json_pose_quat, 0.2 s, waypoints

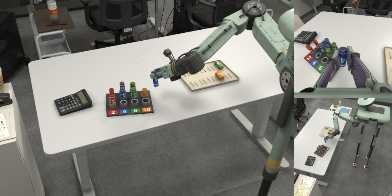R 635 391 146, 74 32 -59, 35 -93 -6, 21. Base. Camera -512 848 956, 75 -27 -61, -35 -94 -1
{"arm": {"position": [0.635, 0.391, 0.146], "rotation": [0.108, -0.881, -0.147, -0.438], "gripper": 0.021}, "base": [0.000, 0.000, 0.000]}

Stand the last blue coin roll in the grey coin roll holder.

{"arm": {"position": [0.630, 0.444, 0.138], "rotation": [0.119, -0.840, -0.161, -0.504], "gripper": 0.012}}
